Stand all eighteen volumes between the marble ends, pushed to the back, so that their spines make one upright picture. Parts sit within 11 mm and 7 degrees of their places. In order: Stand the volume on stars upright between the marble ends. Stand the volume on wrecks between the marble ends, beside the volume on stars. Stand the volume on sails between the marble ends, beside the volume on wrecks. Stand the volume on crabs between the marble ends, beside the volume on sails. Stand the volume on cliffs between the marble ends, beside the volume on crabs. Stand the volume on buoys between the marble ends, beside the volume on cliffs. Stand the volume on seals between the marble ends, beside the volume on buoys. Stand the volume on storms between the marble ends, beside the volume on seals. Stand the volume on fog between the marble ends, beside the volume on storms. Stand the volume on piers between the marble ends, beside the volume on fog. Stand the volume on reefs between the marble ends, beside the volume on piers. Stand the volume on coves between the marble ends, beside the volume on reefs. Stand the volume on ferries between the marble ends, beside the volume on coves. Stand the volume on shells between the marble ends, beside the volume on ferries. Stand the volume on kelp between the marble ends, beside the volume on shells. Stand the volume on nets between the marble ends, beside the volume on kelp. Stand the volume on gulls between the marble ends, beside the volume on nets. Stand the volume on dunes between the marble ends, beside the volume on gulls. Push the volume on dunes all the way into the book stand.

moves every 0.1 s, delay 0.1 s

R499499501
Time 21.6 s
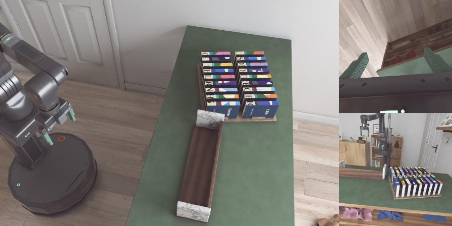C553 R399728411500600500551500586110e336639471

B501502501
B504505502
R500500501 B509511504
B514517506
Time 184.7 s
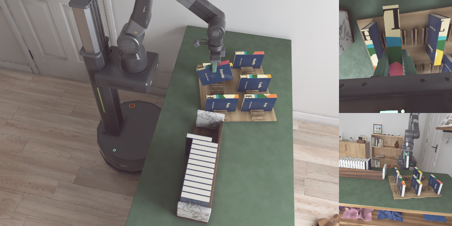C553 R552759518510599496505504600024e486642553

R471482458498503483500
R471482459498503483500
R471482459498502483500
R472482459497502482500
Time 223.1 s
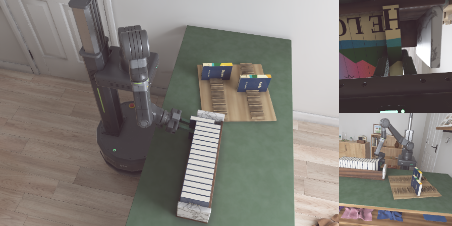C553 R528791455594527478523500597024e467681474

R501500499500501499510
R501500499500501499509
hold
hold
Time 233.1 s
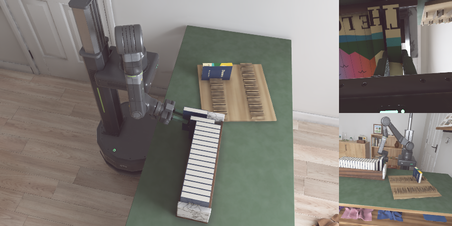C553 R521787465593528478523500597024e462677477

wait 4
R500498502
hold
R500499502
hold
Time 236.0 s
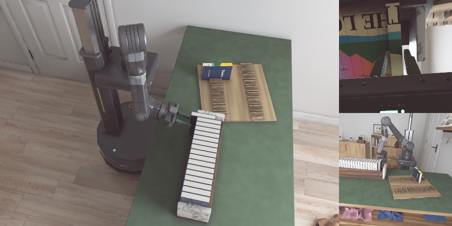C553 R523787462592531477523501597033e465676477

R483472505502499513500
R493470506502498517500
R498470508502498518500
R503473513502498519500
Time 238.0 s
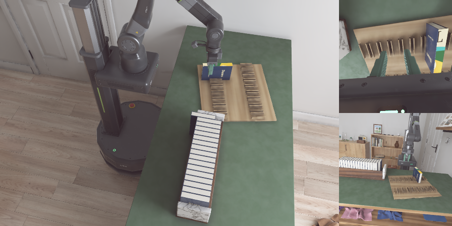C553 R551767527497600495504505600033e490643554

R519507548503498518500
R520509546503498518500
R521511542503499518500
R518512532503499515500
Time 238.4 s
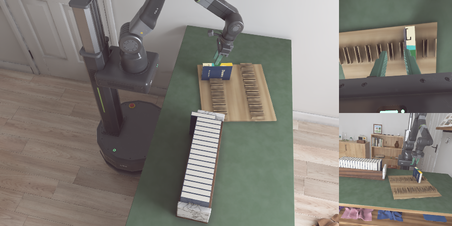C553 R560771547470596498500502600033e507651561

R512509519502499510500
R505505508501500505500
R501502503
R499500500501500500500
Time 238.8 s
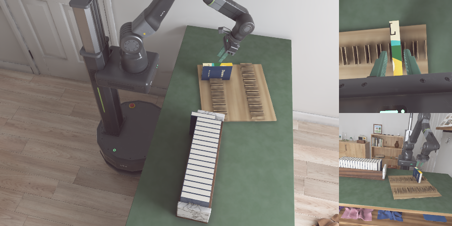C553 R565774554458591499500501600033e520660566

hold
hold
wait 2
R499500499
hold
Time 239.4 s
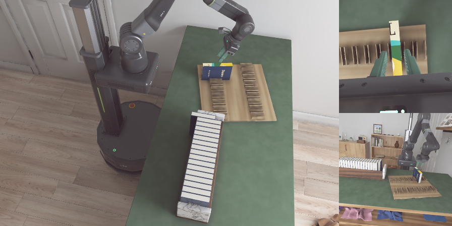C553 R565774554458591500499500600033e520660566

hold
R498499499
hold
R499501500
R499513500
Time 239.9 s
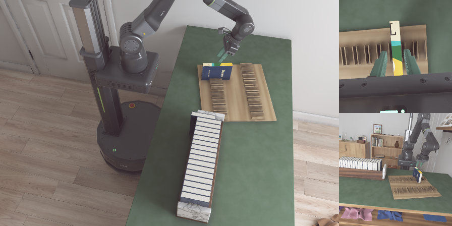C553 R565774554458591500499500600033e520660565

R498525500
R498531500
R499530500
R499524500
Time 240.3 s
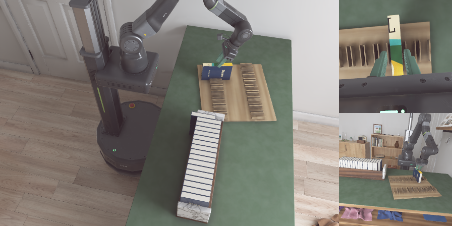C553 R564785554458591500499500600033e525665566

R499518500
R499510499
hold
hold
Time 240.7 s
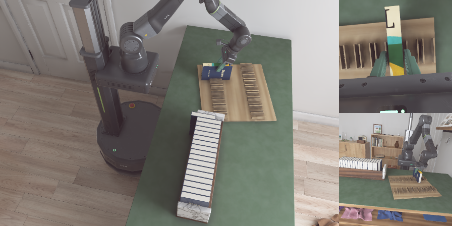C553 R565792554458591500499500600033e529669566

hold
R499499500500500500467
hold
hold
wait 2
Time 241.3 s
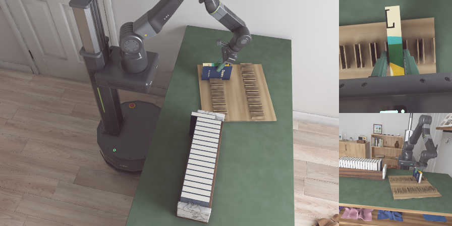C553 R565792554458591500499500600024e529669566

hold
R499493500
R499483500
R497473498499500499500
R493468496499501497500
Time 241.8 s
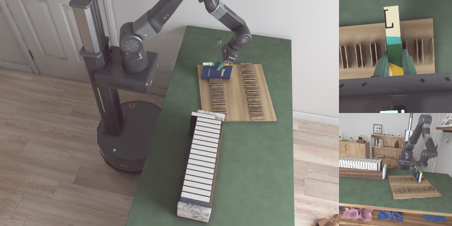C553 R564789554458591500499500600024e527667566

R486466491499501493500
R477468483499501487500
R470475474499502483500
R467482467498503483500
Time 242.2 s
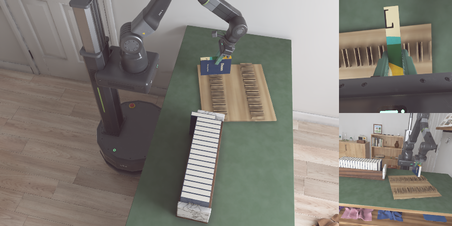C553 R559776550469595499501502600024e513655564

R468488463498502483500
R468492462498502482500
R467493461498502482500
R466493461498502482500
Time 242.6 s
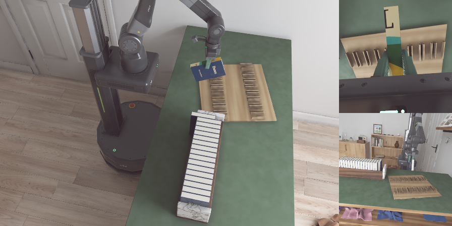C553 R545770535495600497505503600024e490643558

R467494461498502482500
R467494461497503483500
R468493461497503483500
R469493462498502483500
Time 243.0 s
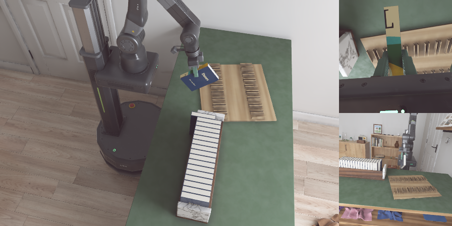C553 R531768519522597494509504599024e472638554

R470494465498502484500
R473495468498502486500
R475495471498502487500
R477495471499502487500
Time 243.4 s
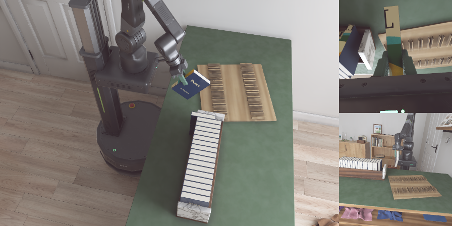C553 R518766504544589490513504599024e461637553

R477496470498501487500
R477498470498501486500
R479504471498502484500
R482512471498502482500
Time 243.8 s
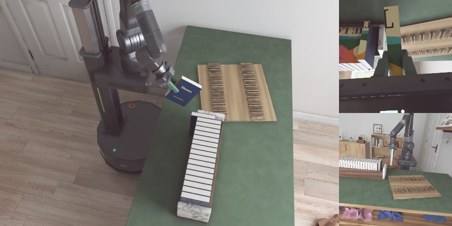C553 R507765492560579487517503599024e459637545

R487522473498502482500
R492532476497502482500
R497537480497503483500
R499537484498503484500
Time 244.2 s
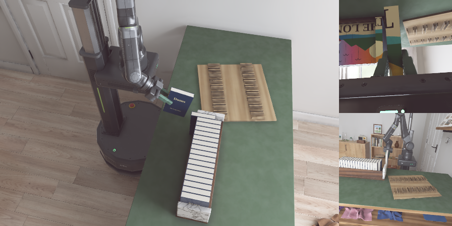C553 R502774480578560483520501598024e456647513

R500530489498501487500
R501518495498500492500
R501508500499500496500
hold
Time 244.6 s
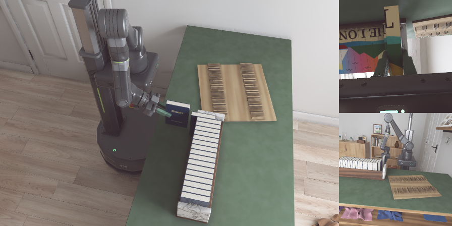C553 R501786474587544479523500597024e449667485

hold
hold
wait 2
R501499502500500499500
hold
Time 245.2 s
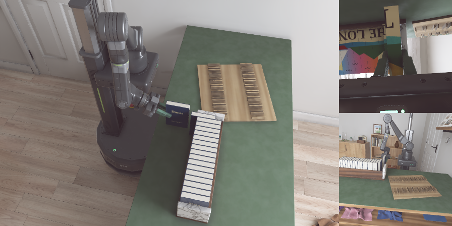C553 R501787474588543479523500597024e448668484

hold
hold
R506503500
R513507498499499499500
R523506496
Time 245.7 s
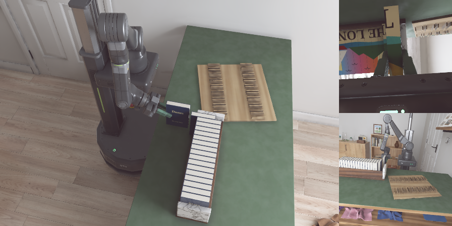C553 R502788474588542479524500597024e449669483

R529502494
R532500494500500500500
R531499494
R526499494
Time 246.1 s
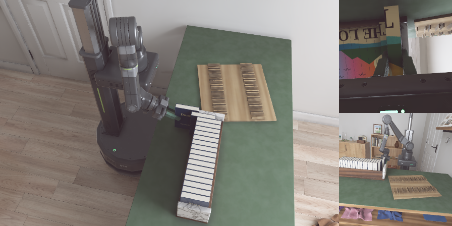C553 R514790471588542479523500597024e459671481

R520499494
R516499495499501499500
R515499495
R514500496
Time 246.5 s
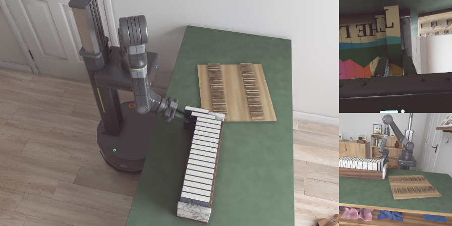C553 R524790468588542479523500597024e467671482

R512501497
R507501498
hold
hold
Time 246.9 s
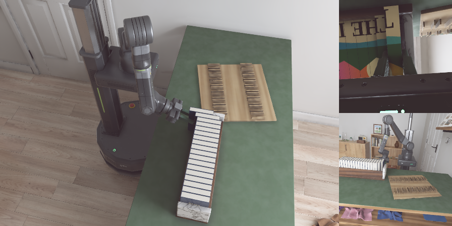C553 R528791467588542479523500597024e471672482

hold
R500500500500501500510
R500500500500501500505
hold
hold
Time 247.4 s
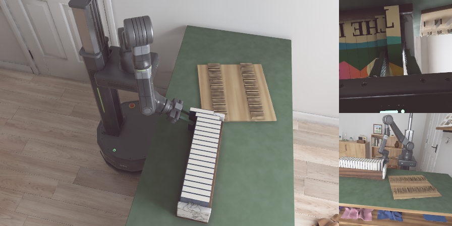C553 R528791467588542479523500597034e471672482

hold
hold
R494499502
R484499505
R476499506500499500500
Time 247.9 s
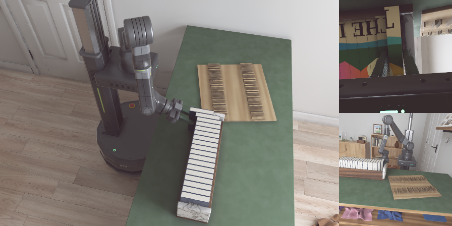C553 R528791467588542478524500597029e470672482

R474499506
R482499500
R494500492
R506500489
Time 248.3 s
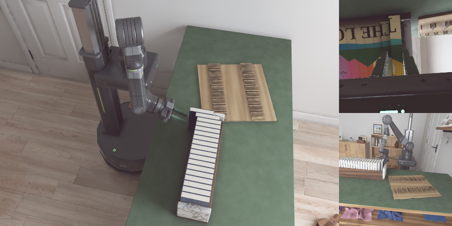C553 R518791469588542479523500597029e463672481

R517500492
R522500495
R524500496
R521499496
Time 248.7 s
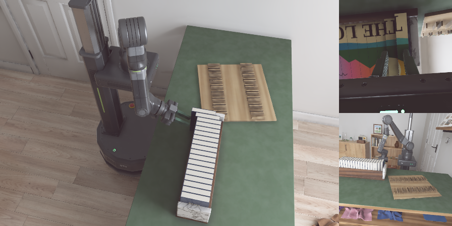C553 R524791464588542479523500597029e467672481

R516499497
R509499499
R504500500
hold
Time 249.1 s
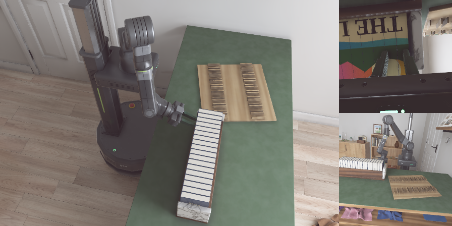C553 R530791463588542479523500597029e472672482

hold
R491499503500500500540
R480498505500500500540
R470491507500500500540
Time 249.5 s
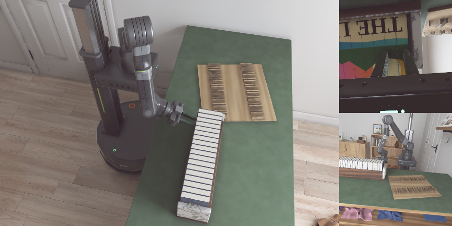C553 R528791463588542479523500597029e471672482

R468482508500500500540
R472469508500500500540
R478461506500500500540
R486467504500500500540
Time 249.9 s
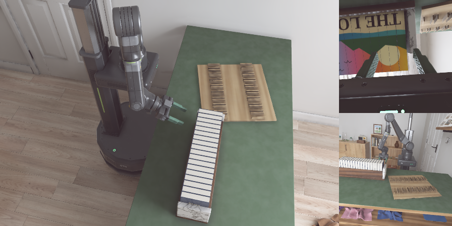C553 R516784466588542479523500597069e461665488

R492479503500500500531
R497490502
R499496501
hold
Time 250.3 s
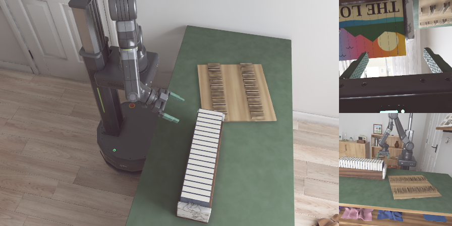C553 R512773467588542479523500597110e457656498

hold
hold
hold
hold
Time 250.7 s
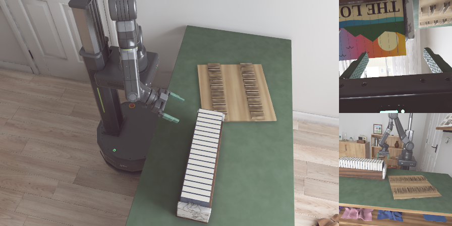C553 R512773467588542479523500597110e457656498

hold
hold
hold
hold
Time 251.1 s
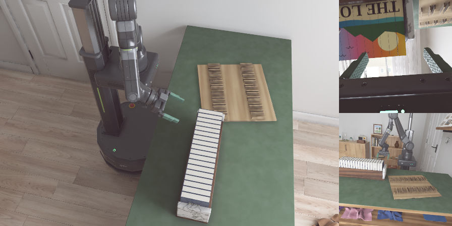C553 R512773467588542479523500597110e457656498

done
